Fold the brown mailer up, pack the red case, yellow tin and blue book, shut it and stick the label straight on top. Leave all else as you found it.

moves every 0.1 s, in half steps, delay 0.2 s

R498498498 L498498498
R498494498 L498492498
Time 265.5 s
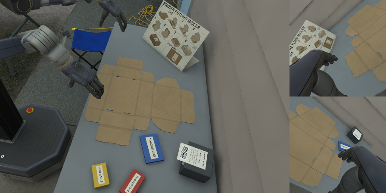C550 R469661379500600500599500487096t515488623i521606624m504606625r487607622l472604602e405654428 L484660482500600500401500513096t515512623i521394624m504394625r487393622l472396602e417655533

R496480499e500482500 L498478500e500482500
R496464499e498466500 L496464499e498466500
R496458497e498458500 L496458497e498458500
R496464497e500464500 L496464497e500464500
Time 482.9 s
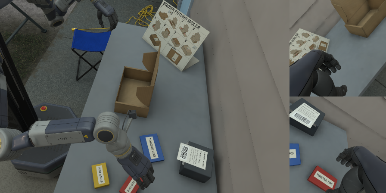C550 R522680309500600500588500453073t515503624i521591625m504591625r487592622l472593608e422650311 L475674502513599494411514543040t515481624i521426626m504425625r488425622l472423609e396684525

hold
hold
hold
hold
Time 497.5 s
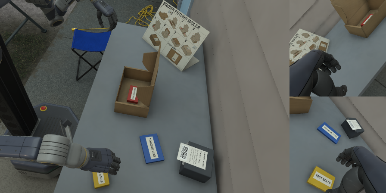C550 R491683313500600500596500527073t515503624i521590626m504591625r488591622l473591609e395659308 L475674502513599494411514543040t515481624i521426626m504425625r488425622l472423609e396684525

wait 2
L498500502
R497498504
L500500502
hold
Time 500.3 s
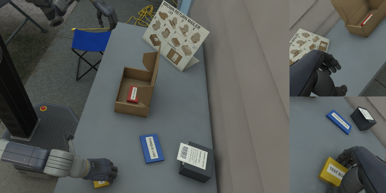C550 R490705314500600500596500528056t515511625i521582626m504582625r488583622l473580611e391670315 L475674502513599494411514543040t515481624i521426626m504425625r488425622l472423609e396684525

Rt500512498i500496499m500498499r500499500
Rt501519498i500491499m500495499r500497499l500498500
hold
Rt500517498i500490499m500493499l500497500
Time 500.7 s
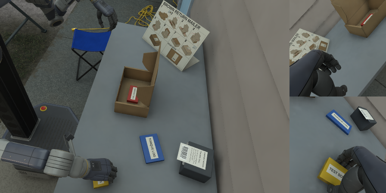C550 R490705314500600500596500528051t516514624i521580625m504580625r487580622l473579609e391670315 L475674502513599494411514543040t515481624i521426626m504425625r488425622l472423609e396684525

hold
hold
Rt500517497
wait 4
R498492502e499490494
R498478502
R498466500
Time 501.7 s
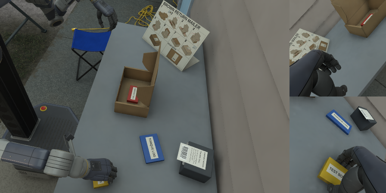C550 R490705314500600500596500528050t516515624i521580625m504580625r487579621l473576609e391670315 L475674502513599494411514543040t515481624i521426626m504425625r488425622l472423609e396684525

R500458500
R500440502
R498418502
R500408514e515456474
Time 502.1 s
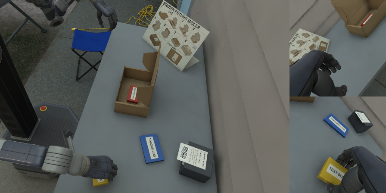C550 R490698314500600500596500528050t516515624i521580625m504580625r487579621l473576609e392667312 L475674502513599494411514543040t515481624i521426626m504425625r488425622l472423609e396684525

R501412539500504500500t499517497e516458477
R504436568500508500500e519474487
R506468590500512500500e523492498
R508490603500514500500e528502505
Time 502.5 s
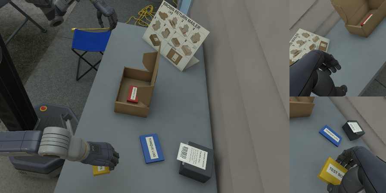C550 R491680319500600500597500526050t516515624i521580625m504580625r487579621l473576609e394659308 L475674502513599494411514543040t515481624i521426626m504425625r488425622l472423609e396684525

R508498605500514500500e537504509
R508500605500514500500e545502508
R507498607502514500500e555498510
R507498607502514500500e566496516
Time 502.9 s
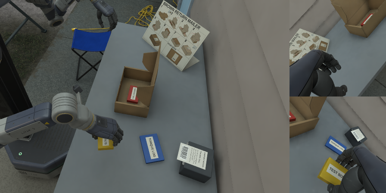C550 R492677338500600500599500517050t515515624i521580625m504580625r487579621l473576609e401658308 L475674502513599494411514543040t515481624i521426626m504425625r488425622l472423609e396684525

R508498605500514500500e573494521
R508498605500514500500e582492529
R508498605500514500500e587490538
R510498605500514498500e590490551
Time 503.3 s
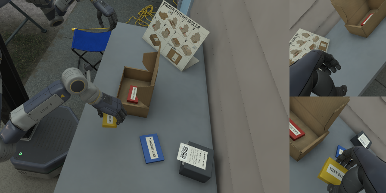C550 R495677364500600500600500505050t515515624i521580625m504580625r487579621l473576609e414657311 L475674502513599494411514543040t515481624i521426626m504425625r488425622l472423609e396684525

R514498606500512498500e591488559
R518498605500512500500e590484567
R521498601500510500500e584482576
R524498594500508500500e571484578
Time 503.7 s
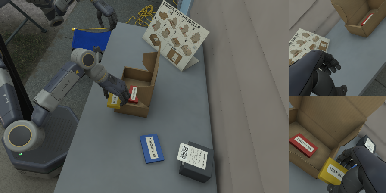C550 R498678388500600500600500495050t515515624i521580625m504580625r487579621l473576609e434655322 L475674502513599494411514543040t515481624i521426626m504425625r488425622l472423609e396684525

R532498583500508500500e560484574
R545498567500506498500e547482565
R558500549e535482555
R561510535e524490545
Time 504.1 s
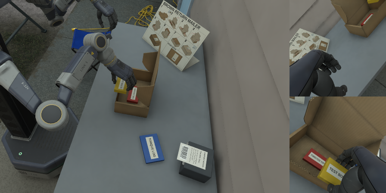C550 R505678408499600499599500489050t515515624i521580625m504580625r487579621l473576609e450651338 L475674503513599494411514543040t515481624i521426626m504425625r488425622l472423609e396684525

R551528523e514502535
R536544515e504514523
R519554507e496522511
R506552501e491524503
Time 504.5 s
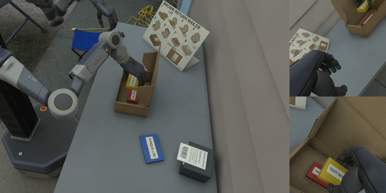C550 R517682415500600499599500488050t515515624i521580625m504580625r487579621l473576609e456649349 L475674503513599494411514543040t515481624i521426626m504425625r488425622l472423609e396684525

R500540498e492518501
R500532498
R498534498
R498534498
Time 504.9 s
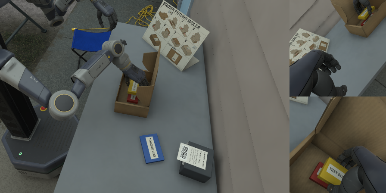C550 R519692416500600500599500488050t515515624i521580625m504580625r487579621l473576609e455653351 L475674503513599494411514543040t515481624i521426626m504425625r488425622l472423609e396684525

R498530498
R498522498
R498508498
hold
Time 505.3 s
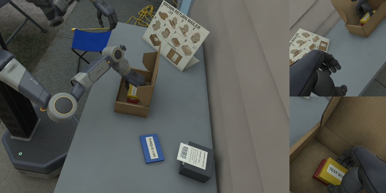C550 R519700416500600500599500488050t515515624i521580625m504580625r487579621l473576609e453657351 L475674503513599494411514543040t515481624i521426626m504425625r488425622l472423609e396684524

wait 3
R496498497 L498498498
hold
L496498497
L496498497
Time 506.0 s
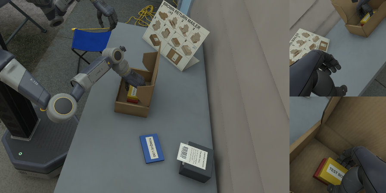C550 R519700416500600500599500488050t515515624i521580625m504580625r487579621l473576609e453658351 L475674502513599494411514543040t515481624i521426626m504425625r488425622l472423609e396684525

hold
Rt499513498i499493499m501495499r500498500 L498498498
Rt500504500i500498500m500498500r500499500
Rt500499500i500501500m500501500r500501500l500501500
Rt500498500i500503500m500502500r500502500l500503500
Rt500497500i500504500m500504500r500504500l500504500
Rt500496500i500504500m500505500r500505500l500505500
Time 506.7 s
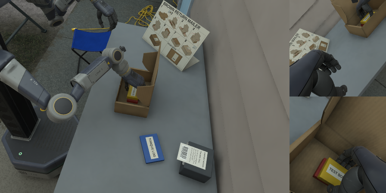C550 R519700416500600500599500488053t515513624i521581625m504580625r487580621l473576609e453658351 L475674502513599494411514543040t515481624i521426626m504425625r488425622l472423609e396684525

Rt500489500i500511500m500512500r500512500l500512499
Rt500482500i500518500m500518500r500517500l500518496
Rt500483500i500517500m500517500r500518500l500517495
Rt500489499
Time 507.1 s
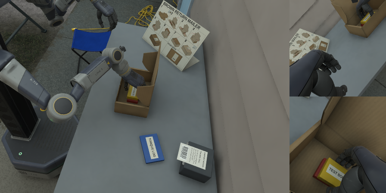C550 R519700416500600500599500488069t515505625i521589626m504589625r487589622l473587609e453658351 L475674502513599494411514543040t515481624i521426626m504425625r488425622l472423609e396684525

Rl499506497
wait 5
R498496498
R498480498
R498462500
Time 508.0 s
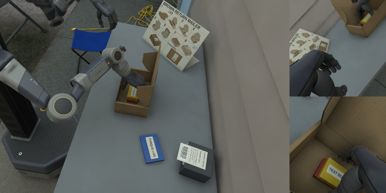C550 R519700416500600500599500488096t515491624i521603625m504603625r487604622l472600604e453658351 L475674502513599494411514543040t515481624i521426626m504425625r488425622l472423609e396684525

R496458499e511478498
R496462497e511478498
R494464497e507482497
R491460496
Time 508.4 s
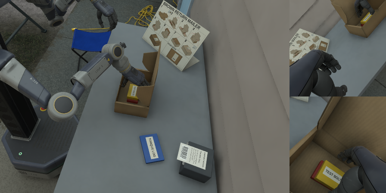C550 R519694416500600500599500488096t515491624i521603625m504603625r487604622l472600604e454655350 L475674502513599494411514543040t515481624i521426626m504425625r488425622l472423609e396684525

R485448493
R477438490
R460450485
R443470476e489496470
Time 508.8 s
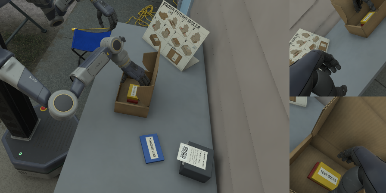C550 R517685415501600500599499488096t515491624i521603625m504603625r487604622l472600604e455651349 L475674502513599494411514543040t515481624i521426626m504425625r488425622l472423609e396684525

R433488464e478506455
R432496451e468514450
R445500435502496502500e454520437
R462500418500492502500e444516429
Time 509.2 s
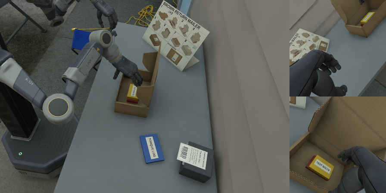C550 R506677410501600500599499488096t515491624i521603625m504603625r487604622l472600604e453650343 L475674502513599494411514543040t515481624i521426626m504425625r488425622l472423609e396684525

R474500404500492502500e432514425
R484500398500490502500e424514427
R506498399500488500500e428508438
R533496404500486500500e443498453
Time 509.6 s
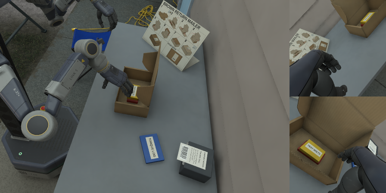C550 R497677394500600500600500493096t515491624i521603625m504603625r487604621l472600604e441654328 L475674502513599494411514543040t515481624i521426626m504425625r488425622l472423609e396684525

R559494417500486500500
R575494430500486500500
R583494436500486500500
R585494436500486500500
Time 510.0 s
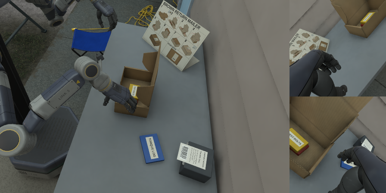C550 R502677375500600500600500501096t515491624i521603625m504603625r487604621l472600604e429654317 L475674502513599494411514543040t515481624i521426626m504425625r488425622l472423609e396684525

R584494438500486498500e529474509
R582494439498486498500e532470512
R577492443498486498500
R568496451500488498500
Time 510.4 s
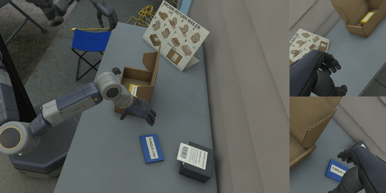C550 R523676359499600500599501514096t515491624i521603625m504603625r487604622l472600604e432650318 L475674502513599494411514543040t515481624i521426626m504425625r488425622l472423609e396684525

R551508464500492498500
R532524477498494498500
R514536488
R503540496
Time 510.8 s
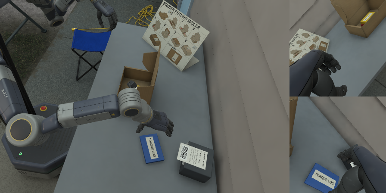C550 R536675349499600501598501522096t515491624i521603625m504603625r487604621l472600604e440645322 L475674502513599494411514543040t515481624i521426626m504425625r488425622l472423609e396684525

R498528500500500500500
hold
hold
R498498502
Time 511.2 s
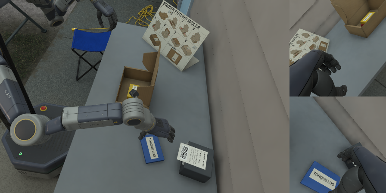C550 R540683346500600500597500524096t515491624i521603625m504603625r487604621l472600604e440648324 L475674502513599494411514543040t515481624i521426626m504425625r488425622l472423609e396684525

hold
hold
hold
R498498502
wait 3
R498520498
R501540496
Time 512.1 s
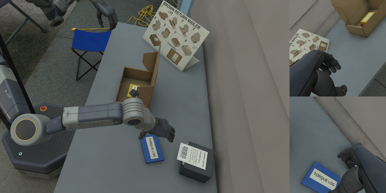C550 R540683347500600500597500524096t515491624i521603625m504603625r487604621l472600604e440648324 L475674502513599494411514543040t515481624i521426626m504425625r488425622l472423609e396684525

R501546496e497514504
R499542496
R499540496
R498540498
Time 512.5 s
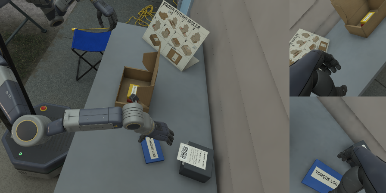C550 R540690346500600500597500524096t515491624i521603625m504603625r487604621l472600604e440651325 L475674502513599494411514543040t515481624i521426626m504425625r488425622l472423609e396684525

R498544500
R498544502
R498538502
R498528500
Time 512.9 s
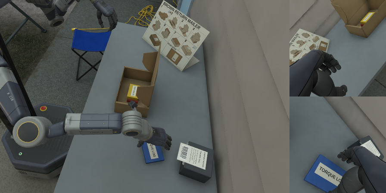C550 R540700345500600500597500524096t515491624i521603625m504603625r487604621l472600604e439655326 L475674502513599494411514543040t515481624i521426626m504425625r488425622l472423609e396684525

R498514500
hold
hold
hold
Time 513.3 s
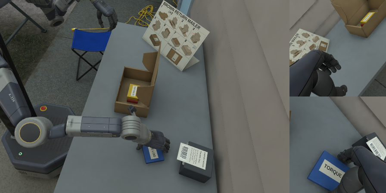C550 R540706346500600500597500524096t515491624i521603625m504603625r487604621l472600604e438658328 L475674502513599494411514543040t515481624i521426626m504425625r488425622l472423609e396684525

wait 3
Rm501501500 L500500502
hold
hold
Rm500501501
Rt500506500i500495500m500496500r500496500l500496502
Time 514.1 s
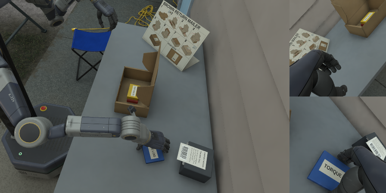C550 R540706346501600500597499524096t515491624i521603625m504603625r487604621l472600604e438658328 L475674502513599494411514543040t515481624i521426626m504425625r488425622l472423609e396684525

Rt500514500i500487500m500488500r500488500l500490504
Rt500513500i500488500m500488500r500488500
Rt500505500i500495500m500487501r500489500l500495502
Rt500500501i500501500m500494500
Rm500495500r501500500
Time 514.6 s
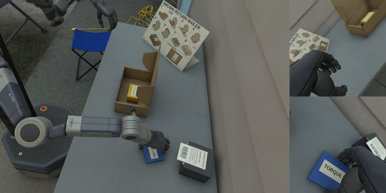C550 R541706346501600500597499524078t515501624i521593625m504595625r487593621l473588609e438658328 L475674502513599494411514543040t515481624i521426626m504425625r488425622l472423609e396684525

Rt499507500i500498500m500499500r500499500l499500500
Rt500514500i500494500m500498500r500498500
Rt500520500i500491501m500496501
Rt500520500i500490501m500494500r500496500
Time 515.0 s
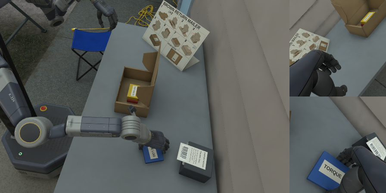C550 R541706346500600500597500524077t515500624i521593625m504592625r487592621l473589609e438658328 L475674502513599494411514543040t515481624i521426626m504425625r488425622l472423609e396684525

Rt500520500l500502499
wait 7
R496500499
R496488499
R498474500
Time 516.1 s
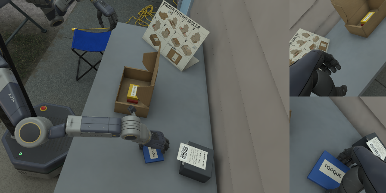C550 R541706346501600500597500524075t516502624i521592626m504592625r487592621l473586610e438658328 L475674502513599494411514543040t515481624i521426626m504425625r488425622l472423609e396684525

R500458500
R498448500e506472491 L496498499
R498426500e508462487
R493406503e509458485
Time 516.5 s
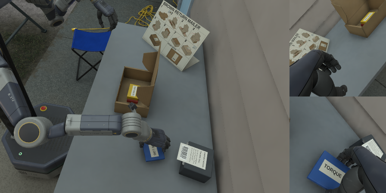C550 R540700346500600500597500524075t516502624i521592626m504592625r487592621l473586610e439656327 L475674502513599494411514543040t515481624i521426626m504425625r488425622l472423609e396684525

R477406516500504500500e497468481
R458418529500508500500e486478477
R435450545500510500500e472498475
R419482557500512500500e464514475
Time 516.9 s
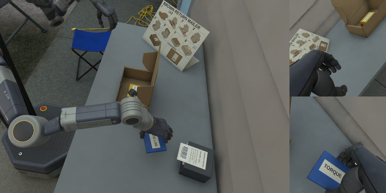C550 R537682348500600500598500522075t516502624i521592626m504592625r487592621l473586610e439649323 L475674502513599494411514543040t515481624i521426626m504425625r488425622l472423609e396684525

R411498563502514502500e465522482
R411500565502514502500e472522489
R411500565500514502500e479520494
R411500563500514502500e484518497
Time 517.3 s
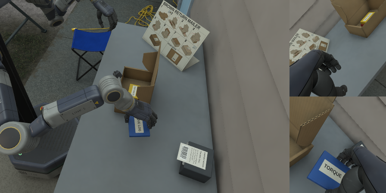C550 R522677359500600500599500514075t516502624i521592626m504592625r487592621l473586610e432650318 L475674502513599494411514543040t515481624i521426626m504425625r488425622l472423609e396684525

R413500566502514502500e493516503
R418500571502514500500e508512512
R440500585500514500500e537504529
R466500598500514502500e568494551
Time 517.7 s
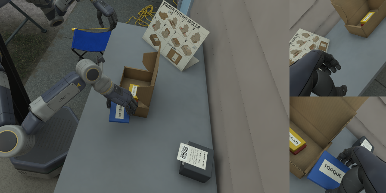C550 R501677374500600500600500501075t516502624i521592626m504592625r487592621l473586610e428655317 L475674502513599494411514543040t515481624i521426626m504425625r488425622l472423609e396684525

R495500605500512502500e583488568
R516500604500508502500e583484580
R528500592500506502500e571482580
R539498578500506500500e556482571
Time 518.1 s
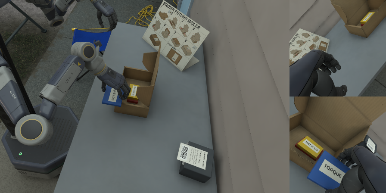C550 R496677395500600500600500492075t516502624i521592626m504592625r487592621l473586610e440654327 L475674502513599494411514543040t515481624i521426626m504425625r488425622l472423609e396684525

R555498559e542482558
R568500541e532482548
R568506528
R557518520
